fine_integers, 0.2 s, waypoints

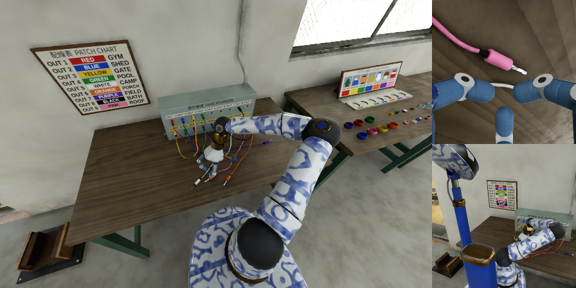R 416 43 42, -16 32 -93, -42 83 36, 20, tips 0 -19 133, 15 9 133, -15 9 133. Base. Camera 15 128 705, 63 -19 -75, -29 -96 0
41636,4340,4247,6959,-29234,-5458,2035,0,-1855,13297,1545,900,13251,-1550,933,13270,0,0,0

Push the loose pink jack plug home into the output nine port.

41649,4325,4277,6933,-29244,-5457,1546,0,-905,13647,1519,892,13236,-1596,982,13267,10,0,0
